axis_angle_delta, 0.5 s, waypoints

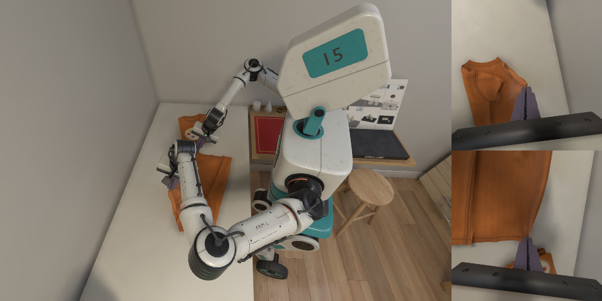R 533 -80 846, 39 3 -92, 92 7 40, 3. L 512 217 957, 34 3 -94, 94 8 34, 2. Base. Camera 197 559 1675, 17 -62 -77, -96 -29 1

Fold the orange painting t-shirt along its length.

right position: -0.8 -0.2 -0.4; rotation: 0.05 -1.00 0.01 3.4; gripper: 0.3
left position: -1.2 -0.1 -2.5; rotation: -0.27 -0.93 0.26 0.1
base: 0.0 0.0 0.0
